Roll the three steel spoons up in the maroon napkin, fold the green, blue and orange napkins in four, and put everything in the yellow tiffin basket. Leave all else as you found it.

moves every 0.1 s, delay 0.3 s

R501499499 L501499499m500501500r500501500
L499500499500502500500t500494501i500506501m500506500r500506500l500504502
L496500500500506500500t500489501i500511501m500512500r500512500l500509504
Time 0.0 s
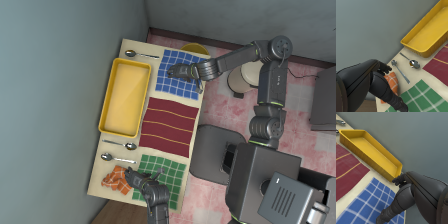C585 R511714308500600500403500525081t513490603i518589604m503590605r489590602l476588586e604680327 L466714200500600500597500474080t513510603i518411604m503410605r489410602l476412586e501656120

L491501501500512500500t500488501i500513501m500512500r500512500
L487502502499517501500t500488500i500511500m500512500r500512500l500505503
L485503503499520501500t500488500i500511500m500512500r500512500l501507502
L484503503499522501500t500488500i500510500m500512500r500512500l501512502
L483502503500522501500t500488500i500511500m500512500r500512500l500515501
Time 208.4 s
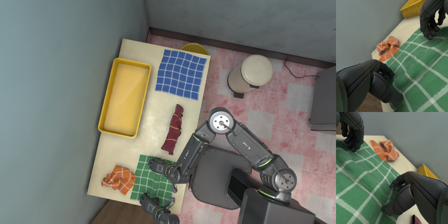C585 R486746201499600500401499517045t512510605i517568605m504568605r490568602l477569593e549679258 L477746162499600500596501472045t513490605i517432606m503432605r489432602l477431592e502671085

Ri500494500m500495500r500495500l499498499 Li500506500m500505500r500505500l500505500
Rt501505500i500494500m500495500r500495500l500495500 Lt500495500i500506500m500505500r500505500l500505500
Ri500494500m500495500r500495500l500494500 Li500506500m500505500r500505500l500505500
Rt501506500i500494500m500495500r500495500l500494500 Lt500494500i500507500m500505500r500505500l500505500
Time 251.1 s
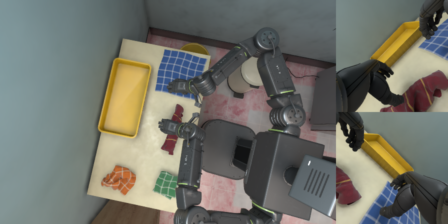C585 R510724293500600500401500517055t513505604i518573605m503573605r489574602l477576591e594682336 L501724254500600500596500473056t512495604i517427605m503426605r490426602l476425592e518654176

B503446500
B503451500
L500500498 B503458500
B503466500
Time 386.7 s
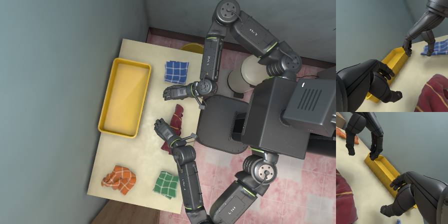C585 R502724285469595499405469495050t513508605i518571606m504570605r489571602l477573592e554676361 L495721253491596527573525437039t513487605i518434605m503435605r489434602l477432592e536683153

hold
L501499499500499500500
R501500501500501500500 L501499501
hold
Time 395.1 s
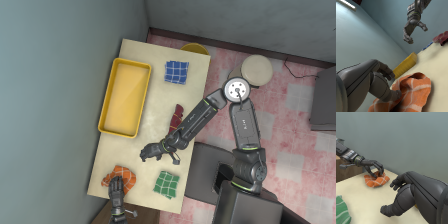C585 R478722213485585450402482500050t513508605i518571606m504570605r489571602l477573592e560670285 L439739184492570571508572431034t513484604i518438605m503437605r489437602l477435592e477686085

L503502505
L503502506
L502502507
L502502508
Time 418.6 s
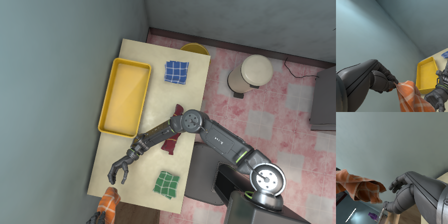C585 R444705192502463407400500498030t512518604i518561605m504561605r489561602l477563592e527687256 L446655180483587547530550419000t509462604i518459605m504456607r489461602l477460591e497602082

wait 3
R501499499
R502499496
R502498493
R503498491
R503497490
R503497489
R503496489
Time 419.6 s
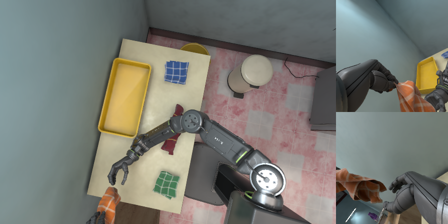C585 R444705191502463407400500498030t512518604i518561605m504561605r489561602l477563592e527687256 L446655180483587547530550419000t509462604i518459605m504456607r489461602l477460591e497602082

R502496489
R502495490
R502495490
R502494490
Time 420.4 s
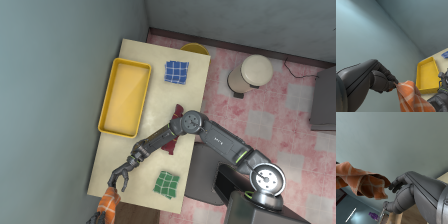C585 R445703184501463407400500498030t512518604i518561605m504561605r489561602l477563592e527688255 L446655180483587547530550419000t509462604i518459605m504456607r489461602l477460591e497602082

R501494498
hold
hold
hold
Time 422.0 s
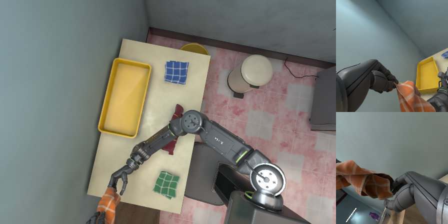C585 R445701182502463407400500498018t513523604i518553605m504554605r489554602l476555592e526688255 L446655180483587547530550419000t509462604i518459605m504456607r489461602l477460591e497602082

Rt500504500i500495500m500495500r500495500l501495500
Rt500504500i500494500m500495500r500495500l500495500
Rt500504500i500494499m500495500r500495500l500495500
Rt500504500i500494498m500495500r500495500l500495500
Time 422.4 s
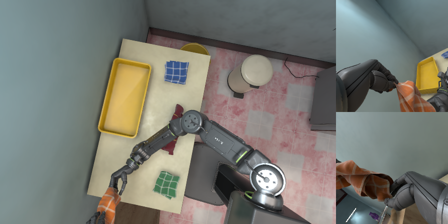C585 R445701182502463407400500498008t513527604i518547605m504548605r489548602l477548592e526688255 L446655180483587547530550419000t509462604i518459605m504456607r489461602l477460591e497602082

Rt500504500m500495500r500495500
Rt500505500
Rt500506499
Rt500507499
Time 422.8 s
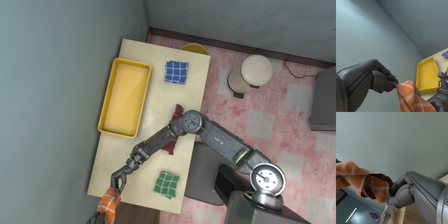C585 R445701182502463407400500498000t513530604i518541605m504542606r489542602l477542592e526688255 L446655180483587547530550419000t509462604i518459605m504456607r489461602l477460591e497602082

Rt500507498i499499500m500497498
Rt501517493i499493497m500494496
Rt503527487i498486494m501491495
Rt504530484i498484492m501491495
R501499501m502491495
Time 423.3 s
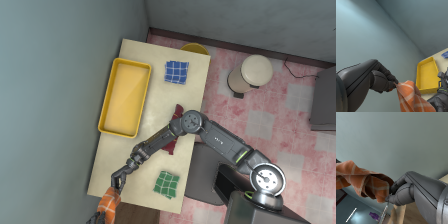C585 R445701182502463407400500498000t513532605i518542605m503540606r489538602l477540592e526688255 L446655180483587547530550419000t509462604i518459605m504456607r489461602l477460591e497602082

R501498501
hold
R501498501
R501498501
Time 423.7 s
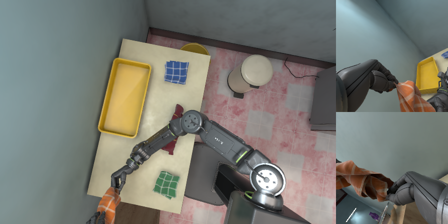C585 R445701182502463407400500498000t514536604i518542605m504540606r489538602l477540592e526688255 L446655180483587547530550419000t509462604i518459605m504456607r489461602l477460591e497602082

hold
R502498501
hold
R501498501
R501499501
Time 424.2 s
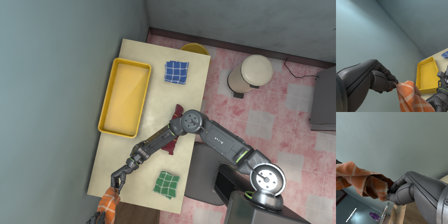C585 R445700182502463407400500498000t514536604i518542605m504540606r489538602l477540592e526687256 L446655180483587547530550419000t509462604i518459605m504456607r489461602l477460591e497602082

hold
hold
R502497502503500501500 L501501498
R503493505507501501500 L500502496
R504489508512502502500 L500504493
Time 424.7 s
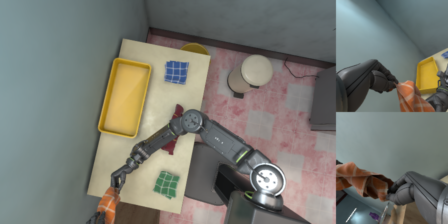C585 R445700183502463407400500498000t514536604i518542605m504540606r489538602l477540592e527687256 L446655180483587547530550419000t509462604i518459605m504456607r489461602l477460591e497602082

R505486510516503503500 L499505491
R505485512519503504500 L499506490
R505484513520503504500 L499506490
R505484513520503504500 L499507490
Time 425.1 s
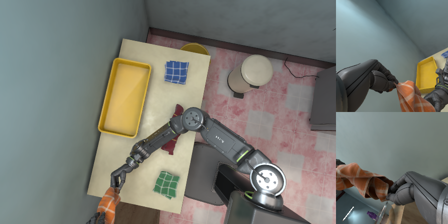C585 R446699184501469405400499499000t514536604i518542606m504540606r489538602l477540592e528685259 L446655179483587547530550419000t509462604i518459605m504456607r489461602l477460591e497602081

R505484512520504504500 L499507490
R505484511519504503500 L499507490
R505483511519504503500 L499507490501500500500
R505483510519504503500 L499508491
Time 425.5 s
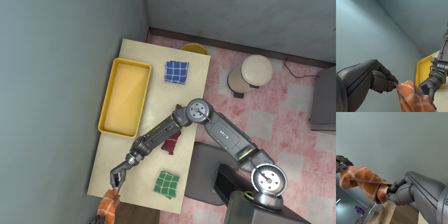C585 R447695188498490401400495502000t514537604i518543606m504540606r489538602l477540592e531677266 L445657176482587547530550419000t509462604i518459605m504456607r489461602l477460591e497604079

R505482509520504503500 L499509491
R505482508520504503500 L499510492
R504482507520505503500m501490494 L499510493501500500500
R504481506520505503500 L499510494
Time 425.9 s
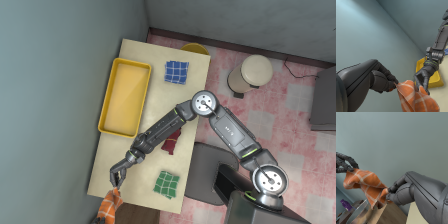C585 R448690192494511401401491505000t514537604i518543606m504540606r489538602l477540592e534669272 L444660173483586547530550419000t509462604i518459605m504456607r489461602l477460591e496607076

R504481505520505503500 L500511494502500501500
R505481504520505503500m502491495 L500511494
R504480504519505503500t503524486 L500512494
R504480503519505502500i497480491 L500511495501500501500
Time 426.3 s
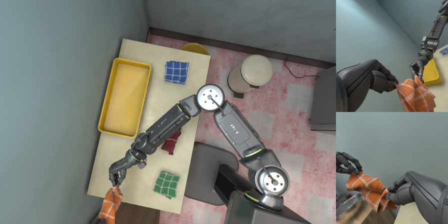C585 R449685194488532406401486508000t514538603i518544606m502539606r489538602l477540592e536659276 L443663171483586548530551420000t509462604i518459605m504456607r489461602l477460591e495610073

R504480502519506502500 L500512496
R504480501520506502500 L500512496502500501500
R504480500520506502500t502521488 L500512496
R504479500519506502500 L501512495502500500500
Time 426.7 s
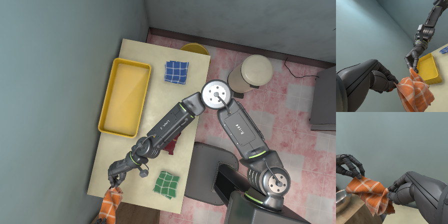C585 R449680196481551416402481510000t514540603i519546607m503539606r489538602l477540592e537647277 L443667169482585549530552420000t509462604i518459605m504456607r489461602l477460591e494615070

R504479500519506502500 L501511496502501500500
R505479500519507502500 L501512496502500500500
R504480500520507502500 L500511497502500501500
R504480500520508502500 L500512496502500501500
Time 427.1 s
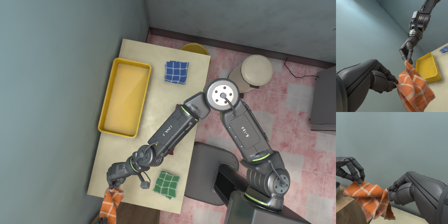C585 R450674197474568431404476512000t514542602i519547607m503538605r489538602l477540592e537635275 L443671168481584551529554421000t509462604i518459605m504456607r489461602l477460591e493621068

R504480499519507502500 L500511496
R504482499517507502500 L500511496
R503484499515506501500 L501509497501500501500
R503487500512505501500 L501507499501500501500
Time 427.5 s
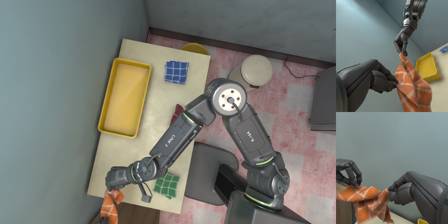C585 R451668198468580449405471514000t513543602i519547607m503537605r489538602l477540592e537624271 L442675167481583552529556422000t509462604i518459605m504456607r489461602l477460591e492626065

R502490500509504501500 L501505499
R502494500 L501503499
R502497500
R502498500501501500500
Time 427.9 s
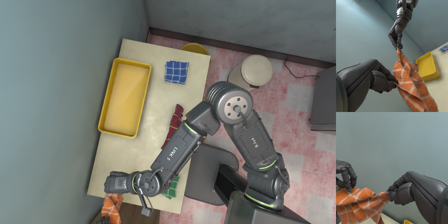C585 R451663198463587467407467515000t513543601i519547607m503537605r489538602l477540592e536616266 L442679166480582553528557423000t509462604i518459605m504456607r489461602l477460591e492631064

hold
R501499500
hold
hold
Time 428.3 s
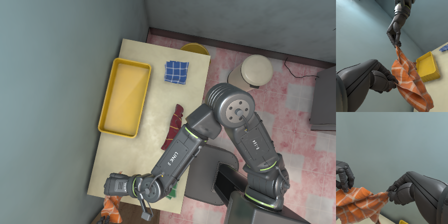C585 R452662198462588472408465516000t513543601i519547607m503537605r489538602l477540592e536614265 L442680165480582554528557423000t509462604i518459605m504456607r489461602l477460591e491632063

hold
L502499502
hold
hold
hold
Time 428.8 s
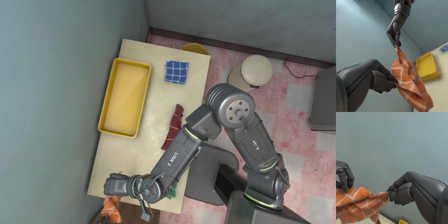C585 R451662198462588472408466516000t513543601i519547607m503537605r489538602l477540592e536613265 L442680165480582554528557423000t509462604i518459605m504456607r489461602l477460591e491632063

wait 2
L501500500
Lt506477489i498512494m500508495r500497501l499497501
Lt504497498i500495501m499496498r499488501l497489502
Lt504517500i500484501m499486498r499480500l499481501
Lt504522500i499479500m500484498r500483500l501481500
Lt504525500i498481499m501486499r501491499
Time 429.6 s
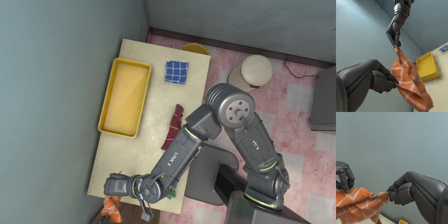C585 R451662198462588472408466516000t513543601i519547607m503537605r489538602l477540592e536613265 L442680166480582554528557423000t509462604i518459605m504456607r489461602l477459591e491632064

Lt500512500i499490499m500493500r501493499l501493499
Lt500503500i500497500
Li500501500
L501499499t500499500
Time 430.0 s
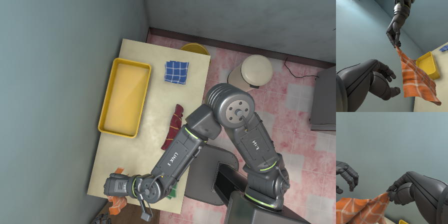C585 R451662198462588472408466516000t513543601i519547607m503537605r489538602l477540592e536613265 L442680166480582554528557423028t513481604i518440605m503440605r489442603l476439593e491632064

hold
hold
L501498499
hold
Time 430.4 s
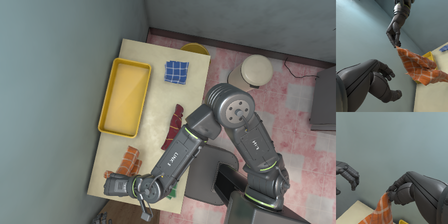C585 R451662198462588472408466516000t513543601i519547607m503537605r489538602l477540592e536613265 L442680166480582554528557423034t513484604i518437605m503437605r489437602l477436592e491632064

hold
hold
L501499499
hold
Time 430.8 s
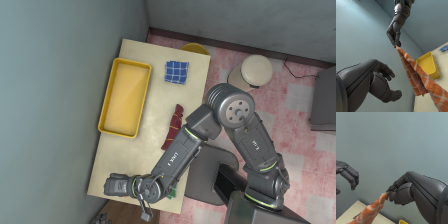C585 R451662198462588472408466516000t513543601i519547607m503537605r489538602l477540592e536613265 L442679165480582554528557423034t513484604i517437605m503437605r489437602l477436592e492632063

L501498499
hold
hold
hold
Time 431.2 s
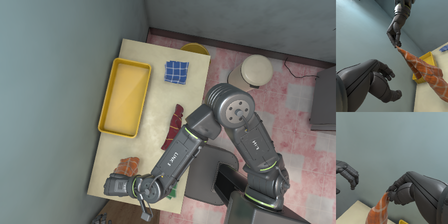C585 R451662198462588472408466516000t513543601i519547607m503537605r489538602l477540592e536613265 L442679165480582554528557423034t513484604i517437605m503437605r489437602l477436592e492632063

hold
hold
hold
hold
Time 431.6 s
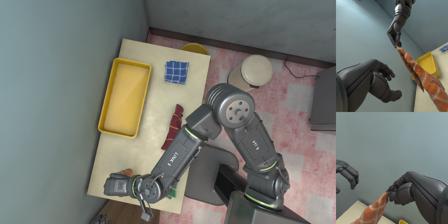C585 R451662198462588472408466516000t513543601i519547607m503537605r489538602l477540592e536613265 L442679165480582554528557423034t513484604i517437605m503437605r489437602l477436592e492631063

hold
hold
hold
hold
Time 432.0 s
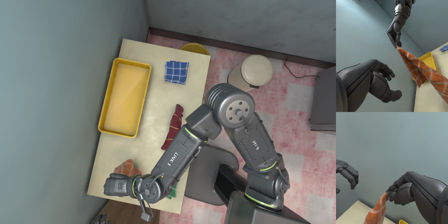C585 R451662198462588472408466516000t513543601i519547607m503537605r489538602l477540592e536613265 L442679165480582554528557423034t513484604i517437605m503437605r489437602l477436592e492631063

hold
L501501496500500496500
L501502492500499492500
L501503486500498486500e503483504
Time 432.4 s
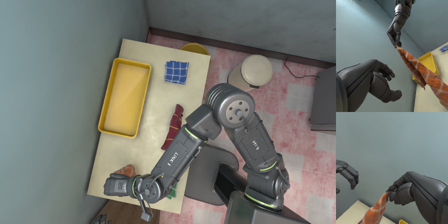C585 R451662198462588472408466516000t513543601i519547607m503537605r489538602l477540592e536613265 L442679165480582554528557423034t513484604i517437605m503437605r489437602l477436592e492631063

L501504483501497482500
L500506483501496479500
L501509485501494478500e501489505
L500511489501492478500e499496504
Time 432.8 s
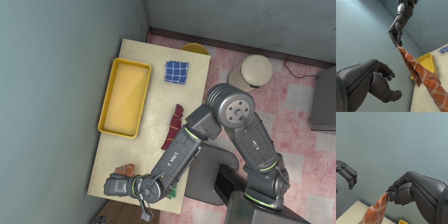C585 R451662198462588472408466516000t513543601i519547607m503537605r489538602l477540592e536613265 L442680163486583554533555423034t513484604i517438605m503437605r489437602l477436592e492628064

L501513492502491479500e498503501
L501515494503490479500e496506502
L502516496503489479500e496507501
L502516498504488480500e496512499
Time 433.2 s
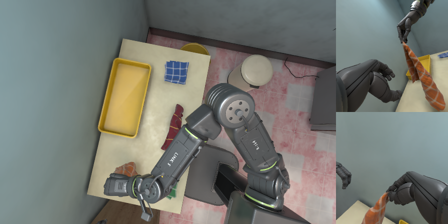C585 R451662198462588472408466516000t513543601i519547607m503537605r489538602l477540592e536613265 L443683158503584555550547427034t513484604i517438605m503437605r489437602l477436592e493624065

L502516499505488480500e496516497
L501516499506487481500
L502517499507487482500
L502517500508487482500
